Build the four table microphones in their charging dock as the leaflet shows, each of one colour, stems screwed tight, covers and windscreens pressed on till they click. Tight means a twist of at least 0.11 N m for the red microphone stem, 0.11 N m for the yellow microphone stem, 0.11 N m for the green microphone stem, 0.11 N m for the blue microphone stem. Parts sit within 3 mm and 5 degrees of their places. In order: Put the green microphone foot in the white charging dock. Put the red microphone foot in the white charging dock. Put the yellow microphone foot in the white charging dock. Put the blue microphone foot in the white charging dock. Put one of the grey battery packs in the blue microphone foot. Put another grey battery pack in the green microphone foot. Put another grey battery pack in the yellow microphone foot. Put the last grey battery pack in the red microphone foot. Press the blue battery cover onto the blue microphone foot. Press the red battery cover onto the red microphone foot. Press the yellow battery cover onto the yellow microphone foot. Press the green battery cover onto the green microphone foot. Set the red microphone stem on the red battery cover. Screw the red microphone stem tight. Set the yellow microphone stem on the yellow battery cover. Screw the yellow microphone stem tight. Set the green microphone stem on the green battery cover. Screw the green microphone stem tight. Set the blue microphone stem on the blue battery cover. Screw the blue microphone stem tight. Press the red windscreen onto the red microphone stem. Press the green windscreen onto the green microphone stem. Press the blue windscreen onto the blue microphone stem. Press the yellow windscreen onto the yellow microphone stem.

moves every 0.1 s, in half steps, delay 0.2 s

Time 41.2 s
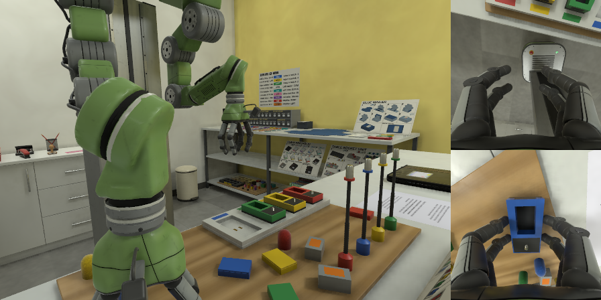C510 R475568316500600500404500472049t518468647i518533646m482533647r482468646e438497383 L508536465500600500436500423049t518533647i518468647m482468647r482532647e455489518

Rt500516496i500477494m500477494r500522494
Rt500523493i500468490m500468489r500531490
hold
R500494504500504500500
R505468518500518500500m500470490
R513440537500534500500
R519430562500556500500
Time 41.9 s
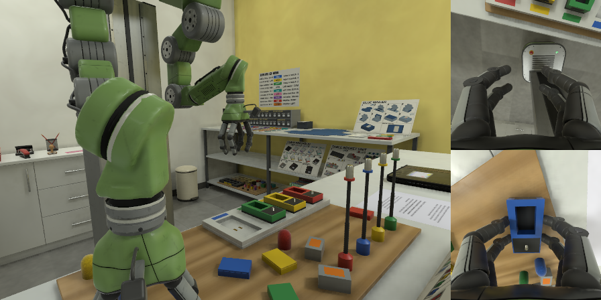C510 R476564318500600500402500480048t518469646i518533646m482532646r482468646e438497384 L508536464500600500436500423049t518533647i518468647m482468647r482532647e455489518

R526438582500576500500
R533462597500592500500
R538484605502602500500
R538496609502606500500
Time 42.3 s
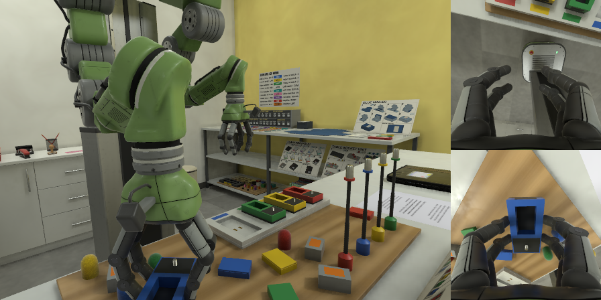C510 R481554332501600499403501526048t518469646i518533646m482532646r482469646e435497394 L508536465500600500436500423049t518533647i518468647m482468647r482532647e455489518

R538498611502606500500
R538500611502606500500
R538500611502606500500
R538498611502606498500
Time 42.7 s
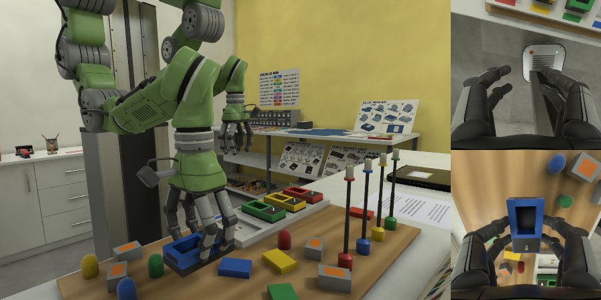C510 R491554357500600499455501589048t518469646i518533646m482532646r482469646e431502404 L508536465500600500436500423049t518533647i518468647m482468647r482532647e455489518

R538498611502606498500
R538498611502606498500
R536500609502604498500
R533514599502594498500
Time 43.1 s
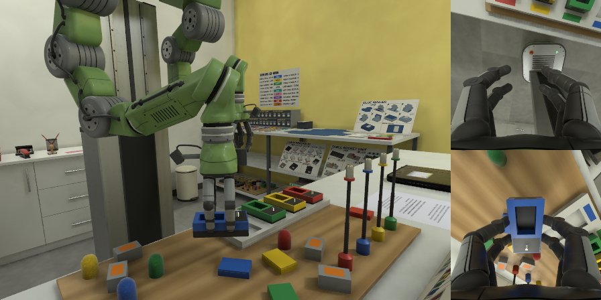C510 R499554379500600499528501596048t518469646i518533646m482532646r482469646e429505409 L508536465500600500436500423049t518533647i518468647m482468647r482532647e455489518

R528528584504582498500
R521532562504562498500
R515526543502542498500
R506516523
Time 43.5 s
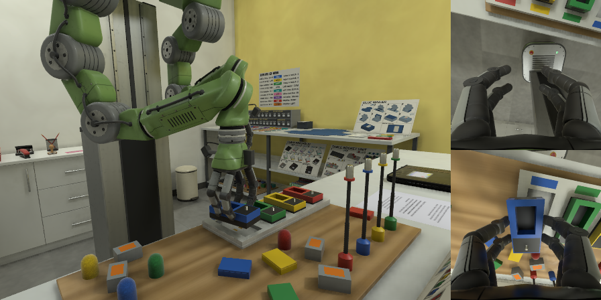C510 R504559395500600499572500569048t518469646i518533646m482532646r482469646e429508410 L508536465500600500436500423049t518533647i518468647m482468647r482532647e455489518

R501504508502506500500
hold
hold
R498498500500500498500
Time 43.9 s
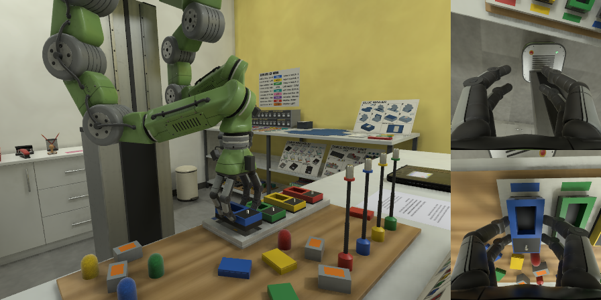C510 R505561397500600500576500565048t518469646i518533646m482532646r482469646e430509410 L508536465500600500436500423049t518533647i518468647m482468647r482532647e455489518

hold
R498500500
R500504500
R500506500
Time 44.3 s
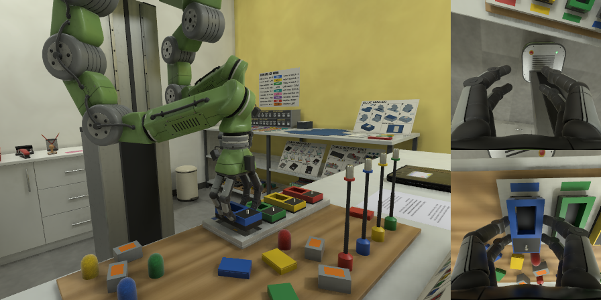C510 R505561397500600500576500565048t518469646i518533646m482532646r482469646e429509410 L508536465500600500436500423049t518533647i518468647m482468647r482532647e455489518

R498506500
R498506500
R498506500
R500508500
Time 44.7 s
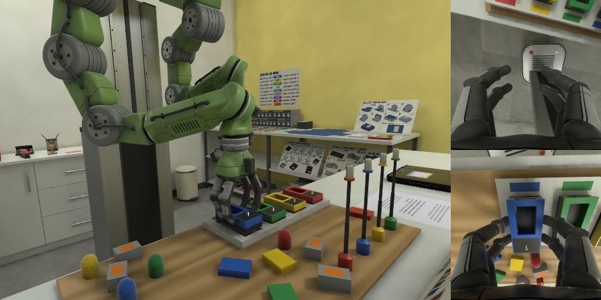C510 R505563397500600500576500565048t518469646i518533646m482532646r482469646e429509410 L508536465500600500436500423049t518533647i518468647m482468647r482532647e455489518

R500510500
R498510500
R498510500
hold
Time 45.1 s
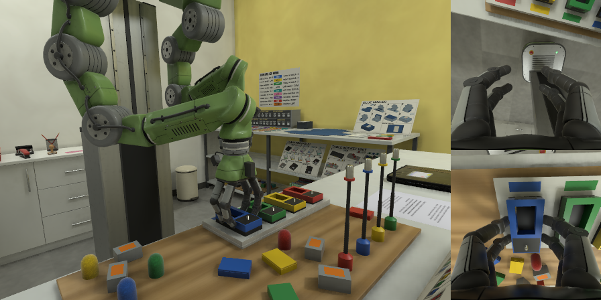C510 R505565396500600500576500565048t518469646i518533646m482532646r482468646e429510410 L508536465500600500436500423049t518533647i518468647m482468647r482532647e455489518

hold
R500502502t500516496i500477494m500477494r500522494
R500500502t500505499i500492499m500492499r500508499
Rt500499500i500501500m500501500r500499500
R498498500t500499500i500501500m500501500r500499500
R498496500t500499500i500502500m500502500r500499500
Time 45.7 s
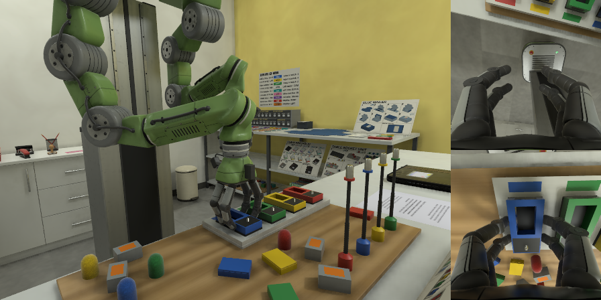C510 R505566397500600500576500565051t518467647i518534646m482534647r482467646e429510410 L508536465500600500436500423049t518533647i518468647m482468647r482532647e455489518

R502490498t500498500i500502500m500502500r500498500
R515466489500496500500t500494500i500505500m500505500r500495500
R532442476500490500500t500491500i500507500m500507500r500491500
R555434462500482500500t500493500r500493500
R574444449500476502500r500496500
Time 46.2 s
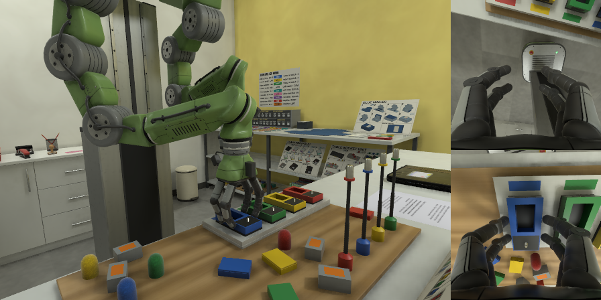C510 R507561395501600500575499566058t518463647i518537647m482537647r482463646e433509409 L508536465500600500436500423049t518533647i518468647m482468647r482532647e455489518

R589466439500472502500
R595488433500470500500
R587514436498470498500
R574530445498474498500
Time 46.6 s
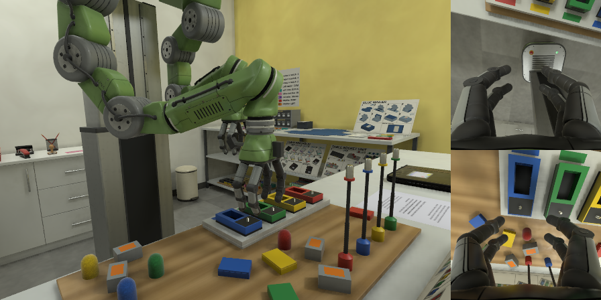C510 R522552384499600501562500578068t518458647i518542646m482542647r482458647e452502403 L508536465500600500436500423049t518533647i518468647m482468647r482532647e455489518

R553536460498482498500
R536530475498488498500t500501500
R515518489
R504506498
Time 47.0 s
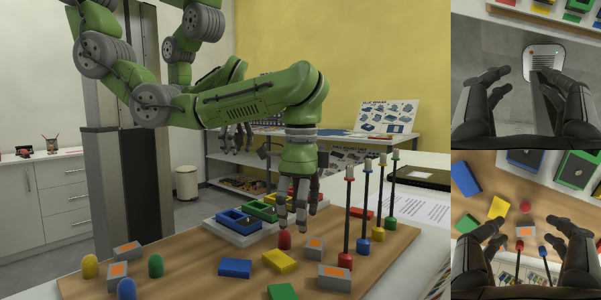C510 R537557374499600500549500587068t518458647i518542646m482542647r482458647e465498397 L508536465500600500436500423049t518533647i518468647m482468647r482532647e455489518

hold
R498500502500500498500
hold
R498504500t500503500i500497500m500497500r500503500
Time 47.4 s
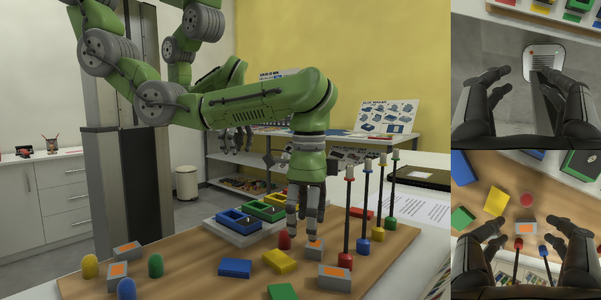C510 R538559373500600500547500588067t518458647i518542646m482542647r482458647e465498397 L508536465500600500436500423049t518533647i518468647m482468647r482532647e455489518

R498522500t500505500i500495500m500495500r500505500
R496542500t500505500
R496542500t500505500i500495500m500495500r500505500
R498528500t500505500i500495500m500495500r500505500
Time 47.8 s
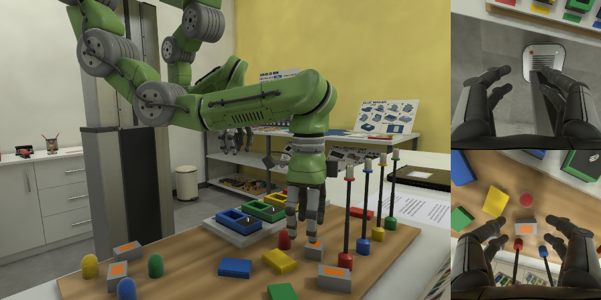C510 R538562373500600500547500588061t518462647i518539646m482539647r482461647e465498397 L508536465500600500436500423049t518533647i518468647m482468647r482532647e455489518

R498514502t500505500i500495500m500495500r500505500
Rt500505500i500495500m500495500r500505500
R498502500t500505500i500495500m500495500r500505500
Rt500505500i500495500m500495500r500505500
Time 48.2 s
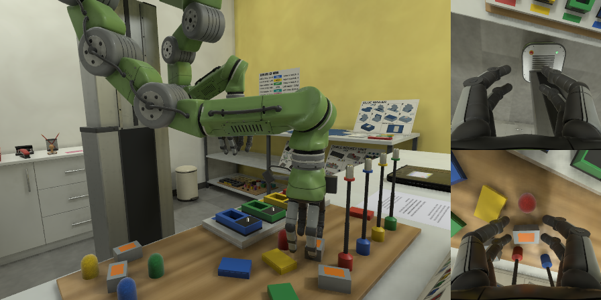C510 R538568373500600500547500588050t518467647i518534647m482534647r482466647e465499397 L508536465500600500436500423049t518533647i518468647m482468647r482532647e455489518

R498500500t500505500i500495500m500495500r500505500
Rt500505500i500495500m500499500r500500499
Rt500505500i500495500m500500499r500499500
Rt500505500i500495500
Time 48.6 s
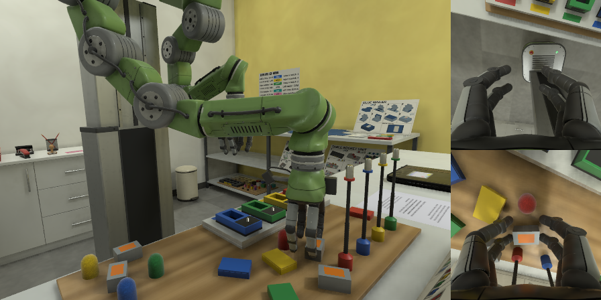C510 R538568373500600500547500588039t518474647i518528647m482531647r482470647e465499397 L508536465500600500436500423049t518533647i518468647m482468647r482532647e455489518

Rt500505500i500495500
Rt500505500i500495500
Rt500505500i500495500m500500501
Rt500505500i500495500
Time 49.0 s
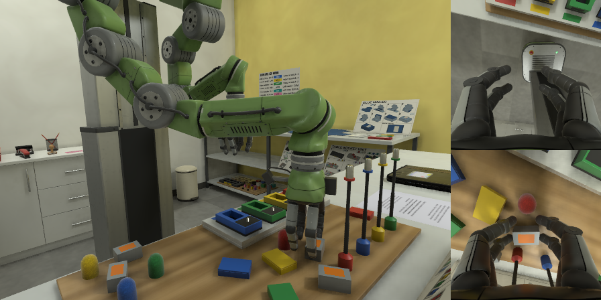C510 R538568373500600500547500588025t518480647i518522647m482532646r482468647e465499397 L508536465500600500436500423049t518533647i518468647m482468647r482532647e455489518

Rt500505500i500495500
Rt500505500i500495500
Rt500505500i500495500
Rt500505500i500495500m500500499
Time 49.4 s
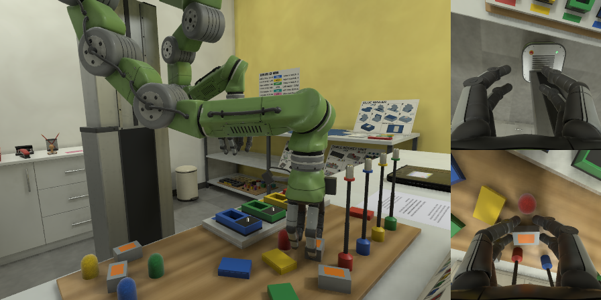C510 R538568373500600500547500588013t518487647i518516647m482532647r482468647e465499397 L508536465500600500436500423049t518533647i518468647m482468647r482532647e455489518

Rt500505500i500495500
Rt500505500i500495500
Rt500505500i500495500
Ri500495500
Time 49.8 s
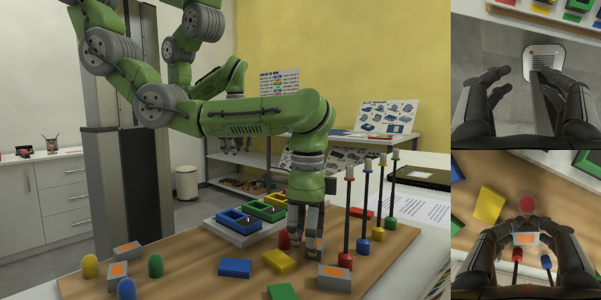C510 R538568373500600500547500588003t518492647i518511647m482532646r482468647e465499397 L508536465500600500436500423049t518533647i518468647m482468647r482532647e455489518

Ri500495500
Rt500505498i500493497m500492499r500508499
Rt500501499i500496499m500498500r500502500
Rt500502499m500499500
Rt500508496i500487494m500490498r500511497
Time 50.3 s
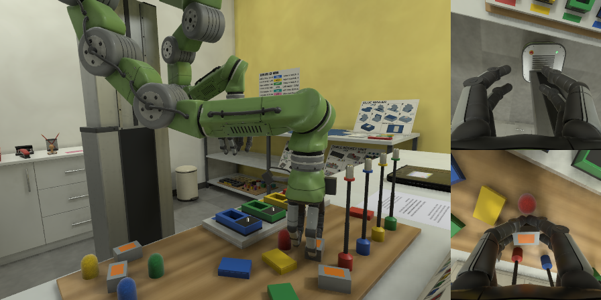C510 R538568373500600500547500588000t518495647i518508647m482531646r482469647e465499397 L508536465500600500436500423049t518533647i518468647m482468647r482532647e455489518

Rt500515492i500478488m500479494r500521493
Rt500519489i500472483m500473491r500528490
R498498500i500473484r500526491
hold
Rm500474492
hold
R491476513500490500500
R482446531500478500500
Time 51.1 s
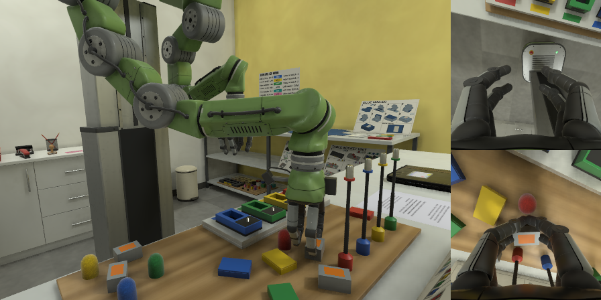C510 R538568373500600500547500588000t518496646i518506647m482530646r482471646e465499397 L508536465500600500436500423049t518533647i518468647m482468647r482532647e455489518

R466430550500462500500
R451434564500448500500
R434456571500436500500
R424480571500426502500
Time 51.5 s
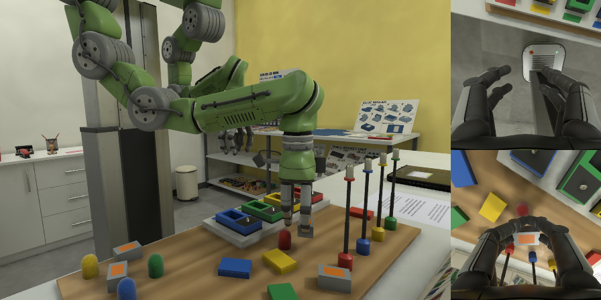C510 R530555383501600500519500598000t518496646i518506647m482530646r482471646e457501402 L508536465500600500436500423049t518533647i518468647m482468647r482532647e455489518

R411496561500422504500
R402500549502420502500
R401500533502426502500
R408500521502436502500
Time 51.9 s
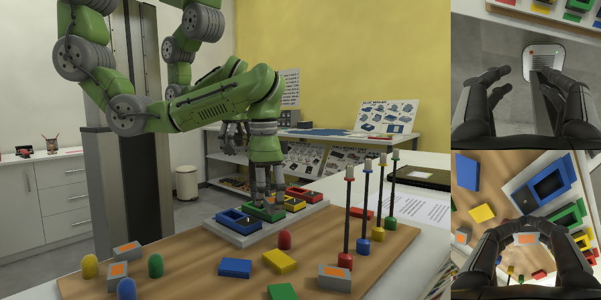C510 R513554395501600500466500594000t518496646i518506647m482530646r482471646e440505408 L508536465500600500436500423049t518533647i518468647m482468647r482532647e455489518

R425510510500450502500
R446522504500466502500
R470520502500480502500
R488510501
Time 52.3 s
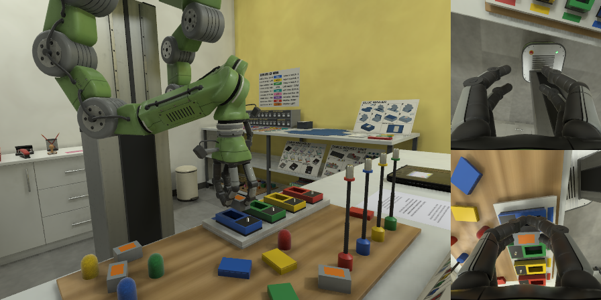C510 R499556397501600500438500578000t518496646i518506647m482530646r482471646e425505411 L508536465500600500436500423049t518533647i518468647m482468647r482532647e455489518

hold
hold
hold
R498500500
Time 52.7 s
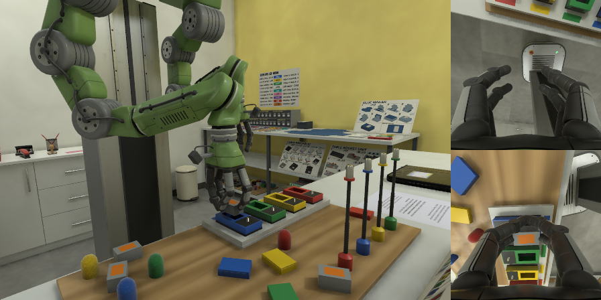C510 R498557397500600500436500577000t518496646i518506647m482530646r482471646e423505411 L508536465500600500436500423049t518533647i518468647m482468647r482532647e455489518

R500504500
R500506500
R500508500
R500506500
R500506500
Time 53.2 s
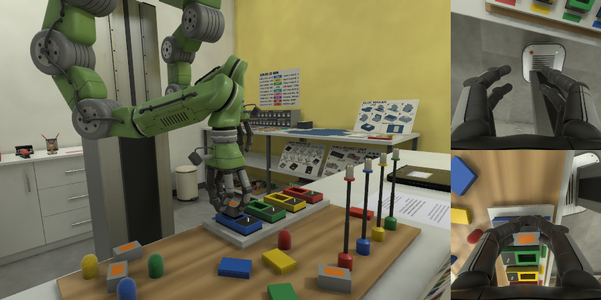C510 R498558397500600500437500577000t518496646i518506647m482530646r482471646e424506411 L508536465500600500436500423049t518533647i518468647m482468647r482532647e455489518

R498508500
R498510500
R498510500
R500510500
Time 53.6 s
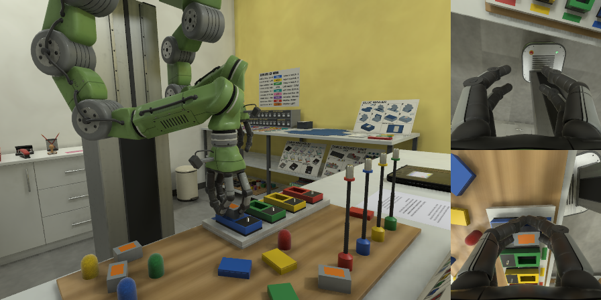C510 R498560397500600500437500577000t518496646i518506647m482529646r482471646e423506411 L508536465500600500436500423049t518533647i518468647m482468647r482532647e455489518

R498510500
R498508500
hold
hold
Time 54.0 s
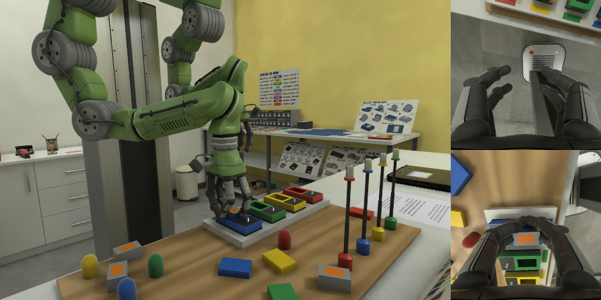C510 R498562397500600500436500577000t518496646i518506647m482529646r482471646e423507411 L508536465500600500436500423049t518533647i518468647m482468647r482532647e455489518

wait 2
R498500500t500515492i500476487m500476493r500524493
R498498500t500500498i500493495m500486497r500514497
Rt500478501i500518500m500501500r500499500
R500496500t500472501i500530500m500507501r500492501
Rt500471501i500530501m500508500r500491500
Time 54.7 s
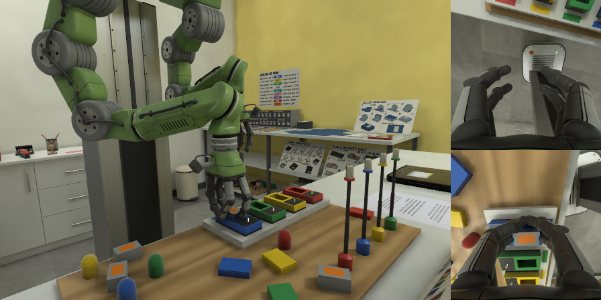C510 R498562397500600500437500577000t518494646i518506646m482530646r482471646e423507411 L508536465500600500436500423049t518533647i518468647m482468647r482532647e455489518

R500492500m500508500r500492500
R498478500i500508500m500503500r500497500
R500466498500496500500
R509472489500484500500r500501500
